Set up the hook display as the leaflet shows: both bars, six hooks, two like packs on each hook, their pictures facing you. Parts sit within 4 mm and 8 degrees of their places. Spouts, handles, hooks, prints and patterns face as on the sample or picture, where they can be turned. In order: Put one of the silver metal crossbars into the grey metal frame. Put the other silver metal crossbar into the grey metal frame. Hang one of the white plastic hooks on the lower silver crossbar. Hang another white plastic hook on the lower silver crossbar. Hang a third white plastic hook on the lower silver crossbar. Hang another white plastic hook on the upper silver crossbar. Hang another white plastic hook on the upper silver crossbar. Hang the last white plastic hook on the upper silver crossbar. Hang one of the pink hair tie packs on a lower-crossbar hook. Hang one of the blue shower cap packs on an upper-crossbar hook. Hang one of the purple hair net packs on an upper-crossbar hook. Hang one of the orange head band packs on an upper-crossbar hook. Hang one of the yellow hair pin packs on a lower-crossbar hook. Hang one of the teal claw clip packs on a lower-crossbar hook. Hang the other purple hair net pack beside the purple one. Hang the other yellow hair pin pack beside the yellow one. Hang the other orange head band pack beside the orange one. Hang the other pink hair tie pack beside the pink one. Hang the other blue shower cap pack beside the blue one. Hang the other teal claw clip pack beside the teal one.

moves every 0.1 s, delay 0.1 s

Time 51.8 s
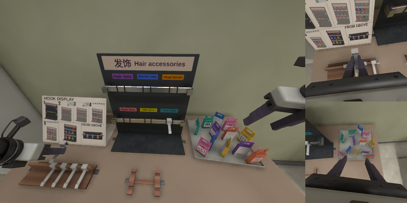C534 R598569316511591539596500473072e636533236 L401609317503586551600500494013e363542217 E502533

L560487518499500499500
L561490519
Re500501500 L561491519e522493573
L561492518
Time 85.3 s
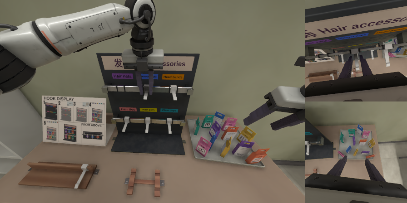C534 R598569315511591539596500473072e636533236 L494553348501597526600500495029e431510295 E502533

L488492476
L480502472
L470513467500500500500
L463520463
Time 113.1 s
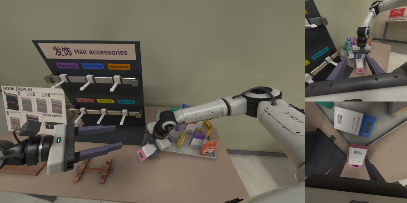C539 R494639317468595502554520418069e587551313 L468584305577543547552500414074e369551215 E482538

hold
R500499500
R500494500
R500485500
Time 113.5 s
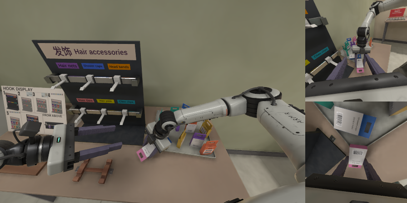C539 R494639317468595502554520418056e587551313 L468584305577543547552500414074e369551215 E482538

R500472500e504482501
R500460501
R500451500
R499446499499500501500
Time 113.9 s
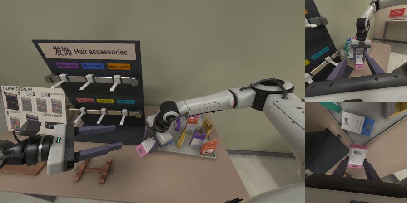C539 R494624318467595503553521418056e589544314 L468584305577543547552500414074e369551215 E482538

R497448499497500504500
R495454497493499508500
R491464495488498515500 L500500500
R486472494484497522500
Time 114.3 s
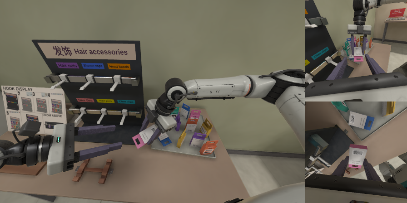C539 R492602316459591495552519417056e593537312 L468584305577543547552500414074e369551215 E482538

R484478493480496527500
R483481493477496529500
R483481493476497530500
R484479493476497530500
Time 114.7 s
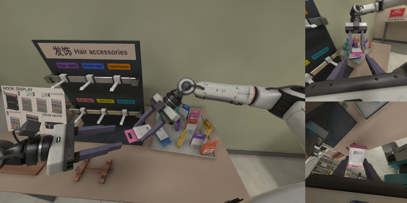C539 R485592313428561467550513415056e602547306 L468584305577543547552500414074e369551215 E482538

R486478494476497530500e493539494
R488479495476497528500
R490482496480497524500
R493485497484497518500
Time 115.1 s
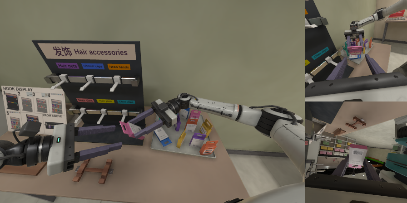C539 R480584311414511450550504414056e600564303 L468584305577543547552500414074e369551215 E482538

R496490498490498511500
R498496499495500505500
R499499499
hold
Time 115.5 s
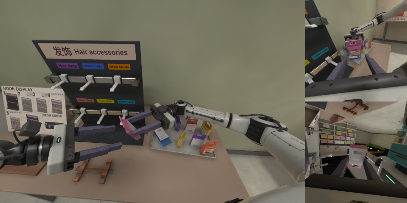C539 R478580311415491449551500414056e595573302 L468584305577543547552500414074e369551215 E482538

hold
hold
L503501502500500499500
L508504505501500499500
L514508509
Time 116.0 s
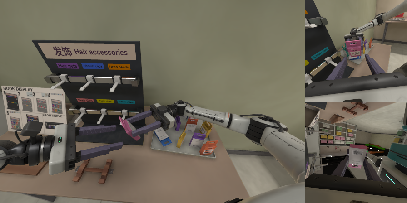C539 R478580311415492449552500414056e595573302 L469584305578542547552500414074e369551216 E482538

L519510512501501499500
L522510514502502499500
L521510514
L515508510501500500500
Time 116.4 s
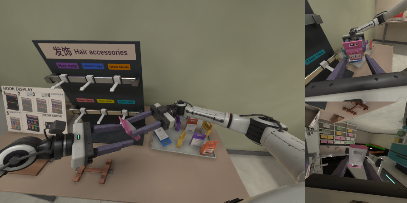C539 R478580311415492449552500414056e595573302 L478589311579540546550501413074e372555225 E482538

L509504506501500499479
L504502502
hold
hold
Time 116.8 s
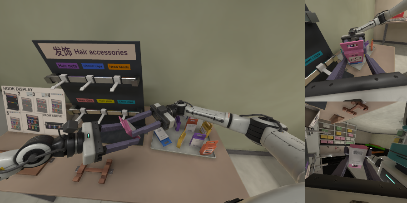C539 R478580311415492449552500414056e595573302 L482591313580539546550502413064e374558230 E482538

hold
hold
R500500500500500500516
hold
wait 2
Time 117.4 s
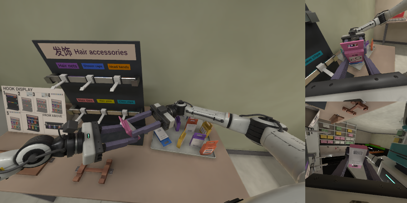C539 R478580311415492448552500414059e595573302 L482591313580539546550501413057e374558230 E482538

hold
hold
R501500501
R506500504
R513501508
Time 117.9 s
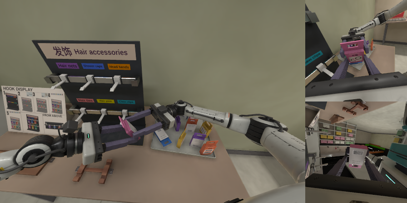C539 R478580311415492448552500414072e595573302 L482591313580539546550502413057e374557230 E482538

R523503515
R531504521501501499500
R529507523503506495500 L496502501500499501500e499495500
R523510524505511490500 L490504503499497501500
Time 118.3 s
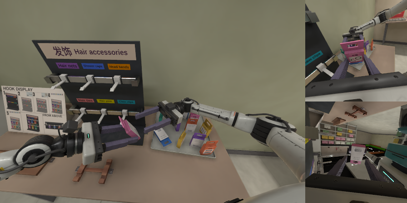C539 R489582318413494450550500413072e599571300 L482591313579539546550502413057e374557230 E482538

R515512525507517484500e531473488 L478508506498492502500
R510516526508522478500 L464515509497487504500
R510518527507525474500 L451521512496483505500
R511518528505526474500 L443524515495479505500
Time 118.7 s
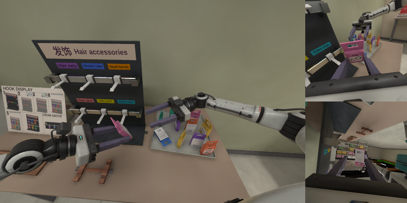C539 R496588330406524477523499403072e612561295 L469596316570544556562501422057e372554226 E482538

R511515525502524476500 L444523514494480505500
R511512522499521479500 L449521512495482505500
R511512519498520480500e498474506 L452520512495483504500
R511512514496520481500 L454519511495483503500
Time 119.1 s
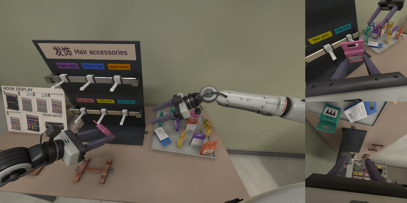C539 R501594340418556509488499401072e618548292 L446606322548554569582501443057e370555216 E482538

R511511511495519481500 L455518510495484503500
R513512508493520480500 L451520510494483503500
R515514504491524478500 L444523511493480502500e500502498
R517514500488527476500 L442524511493479502500e501502503
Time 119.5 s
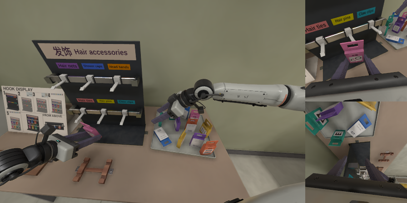C539 R506600344443579525459499409072e614539297 L424615327527562574594500466057e370557213 E482538

R517513498485528477500 L448521510493481502500
R516513495482527479500 L461516508495486501500
R515512492481526482500 L476510504497491500500
R513509491482523485500 L488505502498495500500
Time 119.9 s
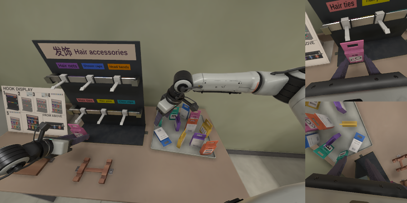C539 R513606342483597518425499434072e599534308 L404623331507569572600500491057e370559215 E482538

R510507493485518489500
R506505495490511493500 L499500500
R503503497495505497500
hold
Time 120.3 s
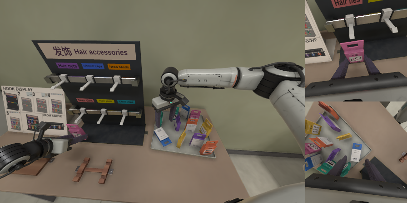C539 R517608339500600501412500453072e588533314 L402624331505570572600500494057e371559215 E482538

R500500500500501500500
hold
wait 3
L500499501
hold
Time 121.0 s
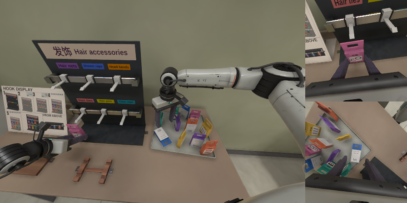C539 R517608339500600500411500455072e587533314 L402624331505570572600500493057e370559215 E482538

hold
hold
R500504500 L500500504
R500510500e500500500 L500499508
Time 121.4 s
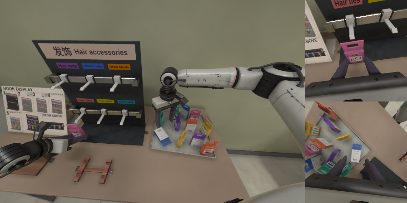C539 R517609340500600500411500455072e587533314 L402624331505569572600500493057e370559215 E482538

R500519500 L501497512501499501500
R500525500 L501497516
R500532500 L501497520500500500500
R500537500 L502496523
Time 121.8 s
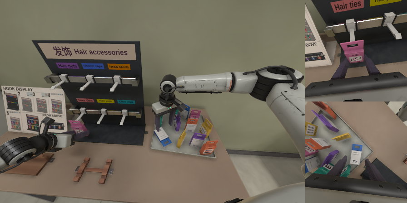C539 R517618340500600500411500455072e586535314 L402623338504569572600500494057e372560220 E482538

R500538499 L502497523
R500537499 L501499521
R500532500 L500501514
R500526500 L500503507
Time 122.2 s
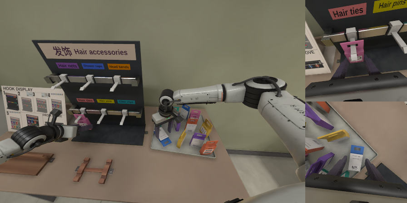C539 R517634339500600500411500455072e584543315 L402622347504569572600500494057e374562228 E482538

R500517500 L500503502
R500510500 L501504500
hold
L500501500
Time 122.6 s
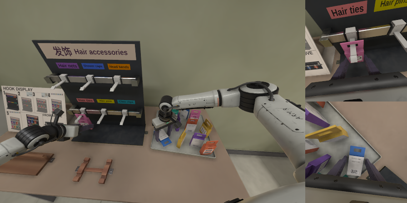C539 R517641339500600500411500455072e583547315 L403624348504569572600500494057e375563230 E482538

hold
hold
R500500500500500500480 L500500500500500500517
hold
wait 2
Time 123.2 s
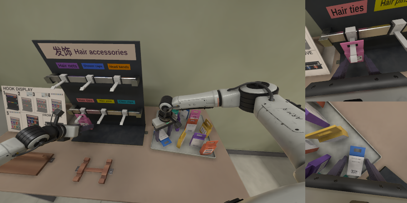C539 R517641339500600500411500455063e583547315 L403624348504569572600500494057e375563230 E482538

hold
hold
R500499500 L500500499
R500494500 L500498495
R500486500 L499496490
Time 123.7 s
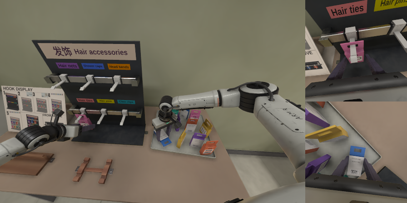C539 R517641339500600500411500454056e583547315 L403624348504569572600500494074e375563230 E482538

R500472500 L499493481e492491484
R500460499e506479499 L502491474501501500500e495493489
R500450499e506474499 L510487472502504500500e491490475
R500446499499501499500 L522485472503508499500
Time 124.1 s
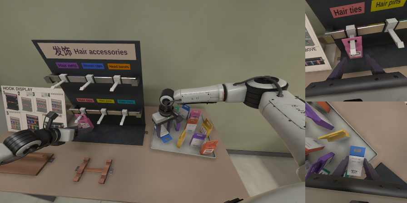C539 R517629339500600500411500454056e585541315 L403620340504569572600501494074e372560223 E482538

R498450498496504498500 L537482475504513499500
R497458496492509497500 L550481478505517499500
R494469492487516495500 L557479478506520498500
R492478489483522494500 L561478478506521497500
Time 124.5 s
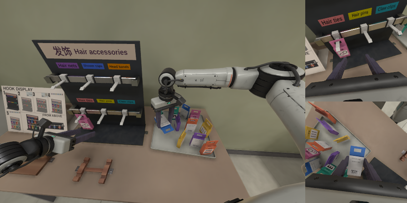C539 R516607338502600494408500461056e585532315 L418613329519564575597501475074e370557214 E482538

R489484487479526496500 L563478481506521497500e499494503
R487488486477528498500 L564478486506522496500
R485490486476529500500 L565477492506522495500
R483489487476530502500 L565477496506522495500
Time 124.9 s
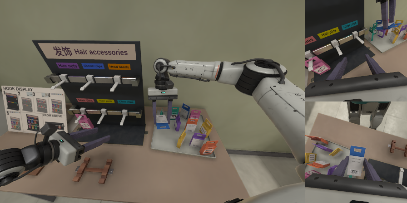C539 R512599333500593463400499499056e575533318 L446603321545555570584500446074e369555215 E482538

R482487488477530506500 L564477498505522495500
R482486489477529509500 L560478499504520495500e511497539
R481486490478529511500 L548482499504516496500
R480486492480529513500 L535487499503512496500
